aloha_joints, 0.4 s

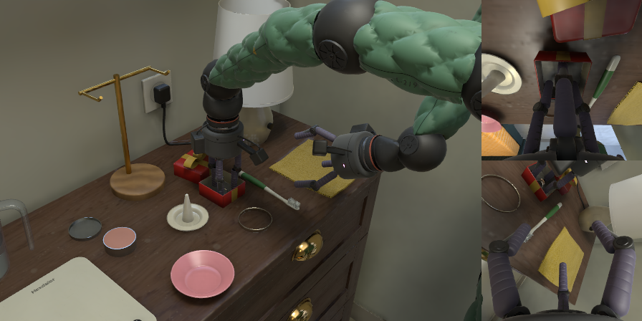R joints -29 16 80 72 44 -53 58, 542 44 110, 87 0 -50, 50 0 87, 95. L joints -1 66 13 50 -25 54 47, 687 130 25, -1 0 -100, 50 -87 0, 34. Torso joints 265. Camera 109 744 652, 54 -63 -56, -75 -66 2
[-0.020, 1.156, 0.221, 0.877, -0.435, 0.945, 0.813, 0.34, -0.499, 0.275, 1.402, 1.265, 0.772, -0.934, 1.016, 0.93, 0.265]

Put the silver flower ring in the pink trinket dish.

[-0.017, 1.168, 0.224, 0.870, -0.442, 0.934, 0.816, 0.34, -0.499, 0.275, 1.402, 1.265, 0.772, -0.934, 1.016, 0.93, 0.265]
